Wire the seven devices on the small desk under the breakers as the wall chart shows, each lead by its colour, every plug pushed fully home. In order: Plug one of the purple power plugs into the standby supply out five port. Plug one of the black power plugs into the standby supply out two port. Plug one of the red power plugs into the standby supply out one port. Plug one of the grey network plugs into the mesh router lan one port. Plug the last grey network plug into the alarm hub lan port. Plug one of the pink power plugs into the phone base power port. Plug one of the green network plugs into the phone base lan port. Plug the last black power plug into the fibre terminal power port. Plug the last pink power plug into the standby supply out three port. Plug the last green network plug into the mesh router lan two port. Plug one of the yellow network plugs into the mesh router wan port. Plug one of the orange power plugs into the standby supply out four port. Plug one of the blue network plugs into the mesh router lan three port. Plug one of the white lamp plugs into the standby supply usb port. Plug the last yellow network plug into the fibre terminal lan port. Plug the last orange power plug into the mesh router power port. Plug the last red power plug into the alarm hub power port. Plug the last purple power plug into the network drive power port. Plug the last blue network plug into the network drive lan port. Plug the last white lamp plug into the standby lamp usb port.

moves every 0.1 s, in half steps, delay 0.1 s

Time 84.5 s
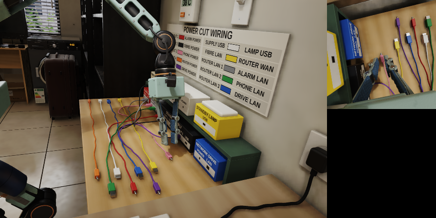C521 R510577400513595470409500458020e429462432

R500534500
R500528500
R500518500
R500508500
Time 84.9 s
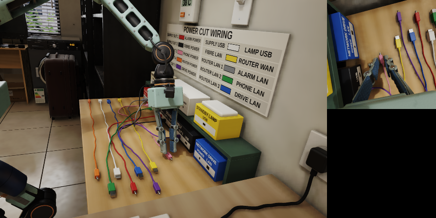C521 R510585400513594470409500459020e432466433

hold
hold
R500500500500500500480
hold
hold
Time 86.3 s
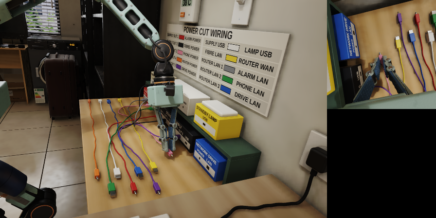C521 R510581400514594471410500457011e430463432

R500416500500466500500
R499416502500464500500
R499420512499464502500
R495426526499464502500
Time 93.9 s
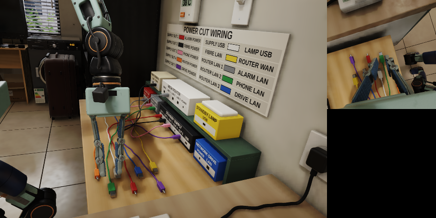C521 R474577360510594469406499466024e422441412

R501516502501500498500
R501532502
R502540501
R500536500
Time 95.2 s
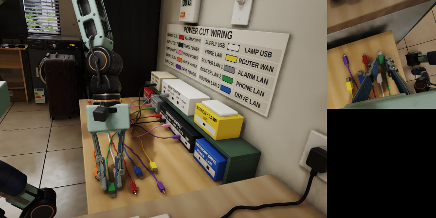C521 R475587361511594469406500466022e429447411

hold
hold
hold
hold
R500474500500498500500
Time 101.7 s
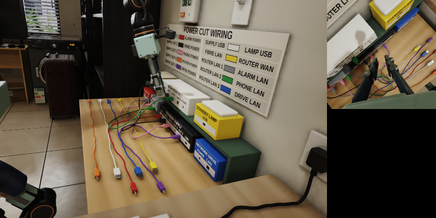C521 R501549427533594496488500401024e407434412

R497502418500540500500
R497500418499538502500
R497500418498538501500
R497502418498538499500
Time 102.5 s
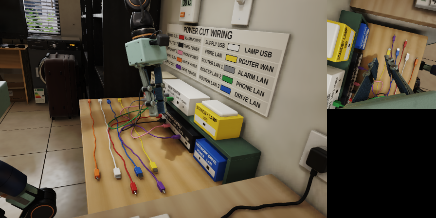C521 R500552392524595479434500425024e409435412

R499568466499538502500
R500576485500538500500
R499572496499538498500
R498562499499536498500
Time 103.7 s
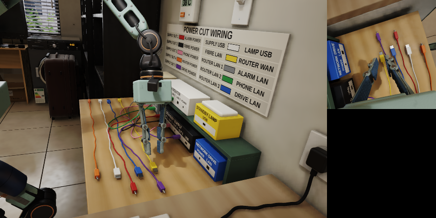C521 R499576385510595469406499467024e427454426

R500528500
R500536500
R500536500
R499530502
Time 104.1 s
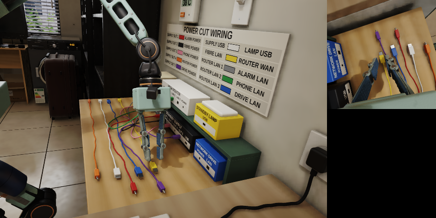C521 R499581385511594469406500467024e429457428

R500518500
hold
hold
R500500500
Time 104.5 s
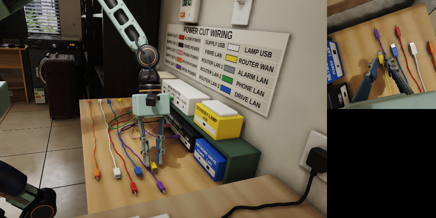C521 R499586385511594469406500467024e431460428

R500502500500498500476
hold
R500500500500500500500
hold
hold
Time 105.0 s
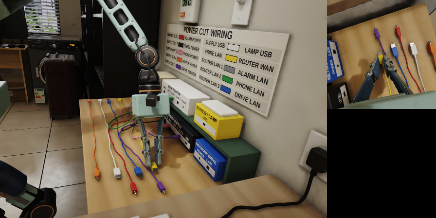C521 R499586385511594469406500466016e431459428

hold
hold
hold
R500472500500498500500
R500440500500494500500
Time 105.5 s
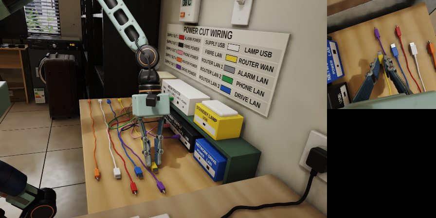C521 R499586385511594469406500466015e431459428

R500412500500482500500
R499402502500470500500
R500392506499462502500
R498398516499462502500
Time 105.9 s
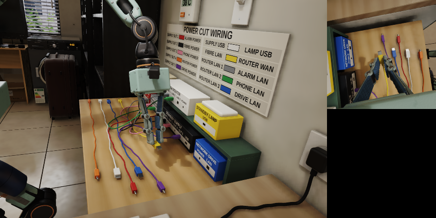C521 R499566386517594472413501450015e421447423

R496416544500462500500
R489440574498462501500
R486468594498462501500
R485492604500462500500
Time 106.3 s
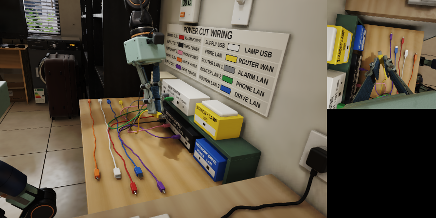C521 R498549398524594477432500427015e408436415

R486502608500462500500
R483502610500462500500
R484502608500462500500e482500513
R484500608502460501500e485502515
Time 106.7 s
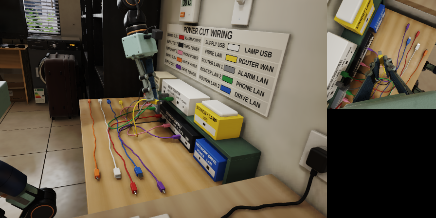C521 R494549421530594484456499410015e402435417

R484500608502460501500
R484502606502462501500
R483502610500462500500
R486502608500462500500
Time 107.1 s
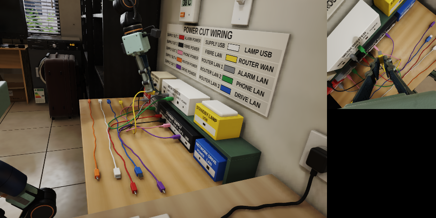C521 R491549442533594493480500402015e399435421

R488504607502462501500
R495510605502460501500
R513524587502460501500
R529536565502464501500
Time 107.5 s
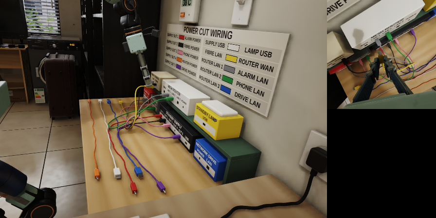C521 R489551468533594503514499401015e401439426

R536538542502468501500
R532530520502474499500
R517516505502486499500
hold
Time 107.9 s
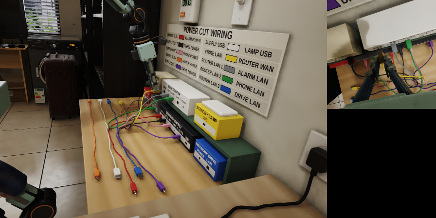C521 R495558476531594510534499406015e411445428

R501500498
hold
hold
R500500500
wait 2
R502500501
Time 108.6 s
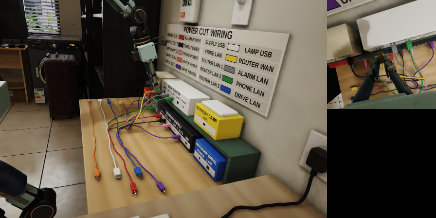C521 R496559476531594511535499406015e412445428

R506500502
R510500503
R512500503
R515500506
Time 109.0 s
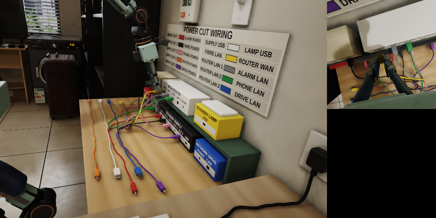C521 R497559476531594511535499406015e413446428

R521500508
R523500509
R524500509
R521502508
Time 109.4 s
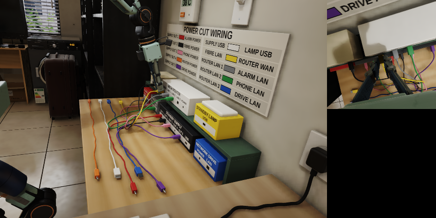C521 R500558477530595510535499406015e415448429

R517502507503500497500
R508500502
R498500499
R494500498
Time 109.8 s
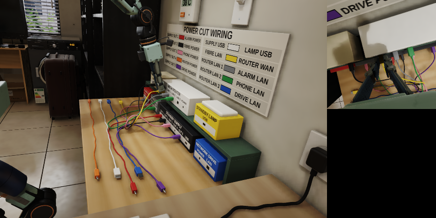C521 R501559478530595511535500406015e416448429

hold
hold
R496500499499500502514
R496500499499500502509
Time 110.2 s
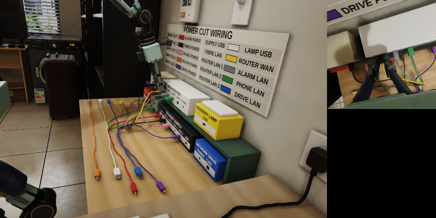C521 R501559478531594512535500406015e415447429

hold
hold
R497494497
R486476492500502500500
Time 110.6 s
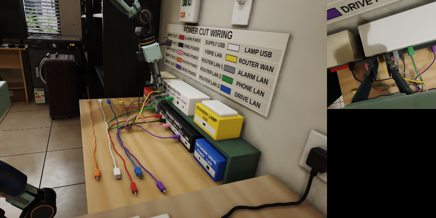C521 R500559477531594512535500406024e415447429

R473460480500506500500
R461456455500518500500
R456464429500530500500
R460482416500536500500
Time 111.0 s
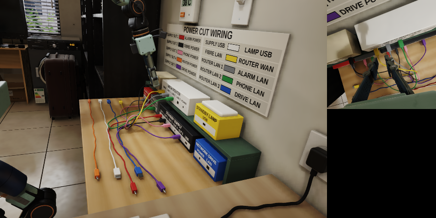C521 R495552472532594510529500404024e408441425

R466498407498536501496
R472506402498536501500
R472508402499536502500
R472508402499536502500
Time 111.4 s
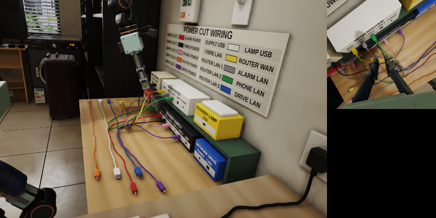C521 R487550452533594501502500400020e399434418

R472508402498536501500
R470508402498538501500
R470508402498538501500e477488485
R471508404498536501500e479490486
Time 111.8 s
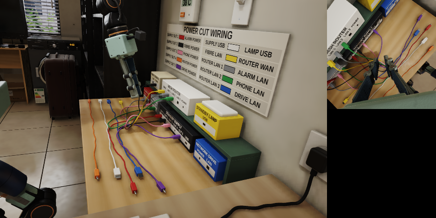C521 R480551431532594492475501403020e394430412

R471508404498536501500
R472508402498536499500
R470508402500536500500
R470506402499536502500
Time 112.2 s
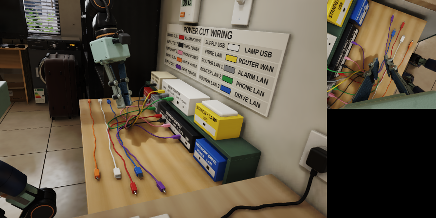C521 R474553410529594484450500414020e390428407

R472506402498536501500
R471510404498536501500
R472518409498534499500
R476538418498536499500
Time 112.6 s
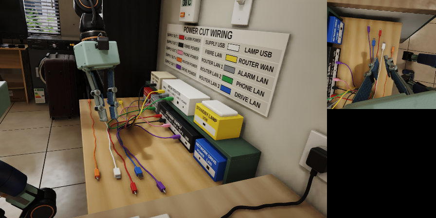C521 R466555386522595477426500433020e389426402

R479558434498536501500
R490572462498534501500
R494574484500534500500
R497560495500528500500
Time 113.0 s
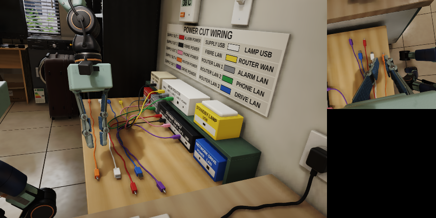C521 R463569373514595471410500455020e400431410

R498540499500522500500
R499520502
hold
hold
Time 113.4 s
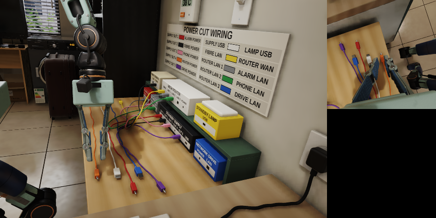C521 R462577373510594469405499468020e410438417

hold
hold
R500502500
R501514498500502500500
R501528498
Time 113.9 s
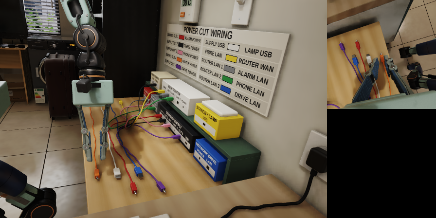C521 R462577373510595469405500467020e410438417

R502536501
R500536500501500498500
R500528500
R500518500
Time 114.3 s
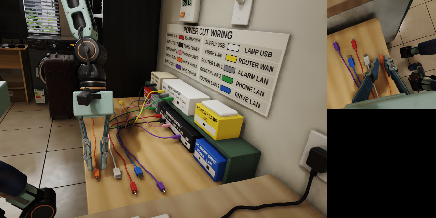C521 R462584373510594469405500468020e417442419

hold
hold
hold
R500500500500500500480
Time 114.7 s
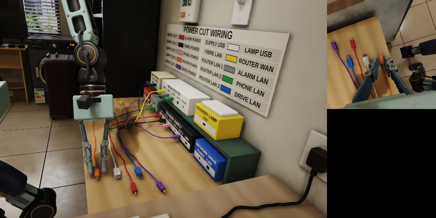C521 R462586373511594469405500468020e419443419

hold
hold
hold
hold
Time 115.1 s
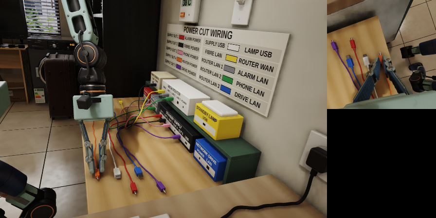C521 R462586373511594469405500468011e419443419

hold
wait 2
R500474500500498500500
R500446500500494500500
R500422500500482500500
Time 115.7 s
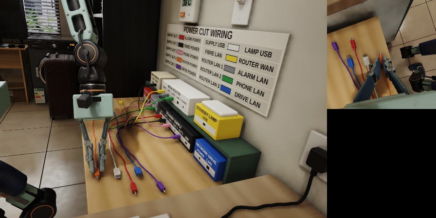C521 R463584373511594469405500468011e417442418

R502408501498470501500
R501402502498466501500
R506406508498466499500
R521418527499466502500
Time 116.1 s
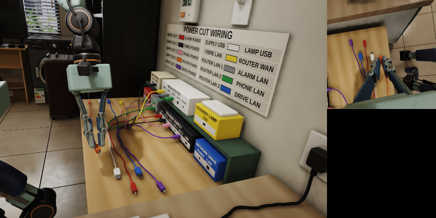C521 R463564374517595472414501450011e398430408

R536434548498464501500
R550460564498464501500
R559482577500464500500
R562496580500464500500
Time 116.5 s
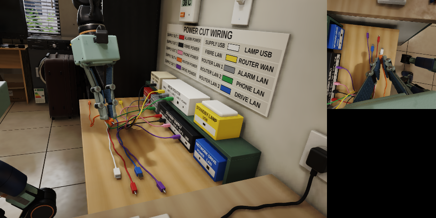C521 R470550383523595477430500428011e388425398

R560498582501464498500
R562498582502464499500
R560500582502464499500
R562500582502462499500
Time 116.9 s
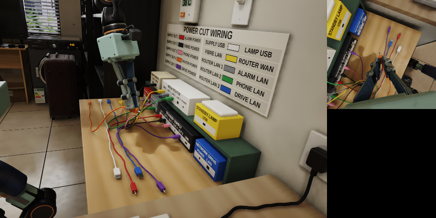C521 R483549401528595483452499413011e395428406

R560500582501464498500
R560502580501464498500
R558512579502464499500
R553534569502464499500
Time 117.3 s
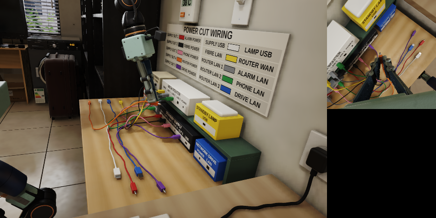C521 R496550418531595491477498403011e404433412

R545558554502464499500
R532580534502462499500
R520590516502462499500
R511590505501464498500
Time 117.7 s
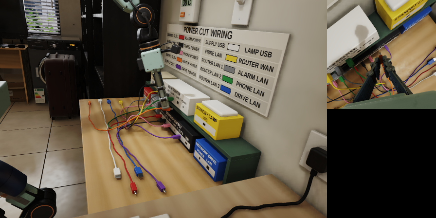C521 R506562430532595501505499400011e417440415

R508582502501466498500
R504562501502470501500
R502542501502476501500
R502522501
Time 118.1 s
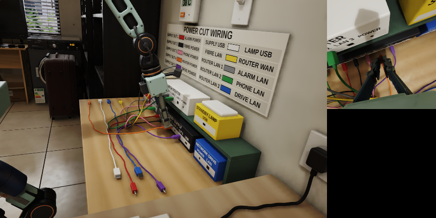C521 R508579432531595509530499405011e430447410

R500508500500496500500
hold
hold
R504498501
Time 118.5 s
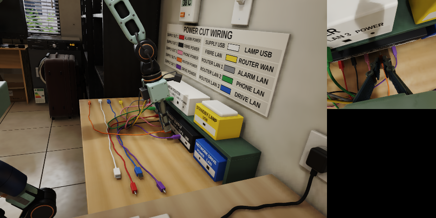C521 R508582432530595511536500407011e433448408

R508498502
R510500503
R511502505
R513500506
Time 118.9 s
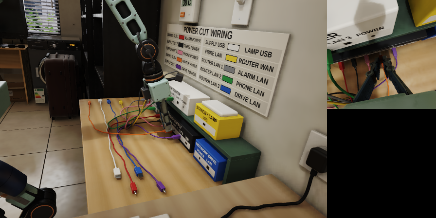C521 R510582432530595511536500407011e434449408

R515500506501500498500
R519500507
R523500509
R521500508
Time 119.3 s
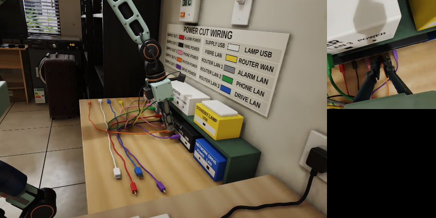C521 R512582433530595511535500407011e435450409

hold
R504498501
R496498499
R494498498
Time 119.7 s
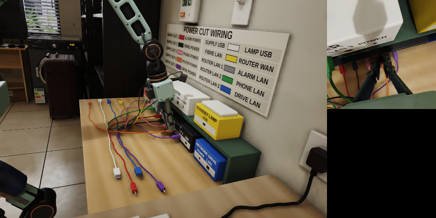C521 R512582433530595511536500407011e435451409

hold
hold
R496498499499500502514
R496498499499500502513
